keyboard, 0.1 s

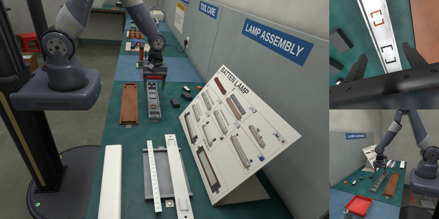R -14 447 831, 1 100 0, -99 1 -11, 76. Base. Camera 527, 5 57 82, 100 -9 0

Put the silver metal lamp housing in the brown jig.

> f12
